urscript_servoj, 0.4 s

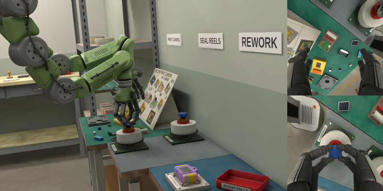R joints -11 8 13 88 126 140 123, 493 -114 109, -1 0 -100, 97 25 -1, 8, tips 19 -12 142, 18 11 143, -18 14 144, -18 -10 143. L joints -15 36 3 68 130 136 159, 602 59 166, 0 -1 -100, -96 -27 0, 126, tips 18 74 147, 18 -74 147, -18 -74 147, -18 74 147. Torso joints 842. Base. Camera -178 -1411 485, 50 85 -18, 85 -51 -8
servoj([-0.1993, 0.1481, 0.2183, 1.5343, 2.2004, 2.4479, 2.1393]) # right
rq_move(240) # right
set_thumb([0.019, -0.012, 0.142]) # right
set_index([0.018, 0.011, 0.143]) # right
set_middle([-0.018, 0.014, 0.144]) # right
set_ring([-0.018, -0.010, 0.143]) # right
servoj([-0.2570, 0.6297, 0.0564, 1.1810, 2.2606, 2.3708, 2.7828]) # left
rq_move(0) # left
set_thumb([0.018, 0.074, 0.147]) # left
set_index([0.018, -0.074, 0.147]) # left
set_middle([-0.018, -0.074, 0.147]) # left
set_ring([-0.018, 0.074, 0.147]) # left
set_torso([0.842])
set_base([0.000, 0.000, 0.0000])

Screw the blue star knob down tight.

servoj([-0.1991, 0.1159, 0.2940, 1.5656, 2.1038, 2.5736, 2.0582]) # right
rq_move(130) # right
set_thumb([0.018, -0.038, 0.146]) # right
set_index([0.018, 0.042, 0.146]) # right
set_middle([-0.018, 0.040, 0.146]) # right
set_ring([-0.018, -0.042, 0.146]) # right
servoj([-0.2572, 0.6267, 0.0575, 1.1842, 2.2594, 2.3723, 2.7819]) # left
set_base([0.000, 0.000, -0.0002])
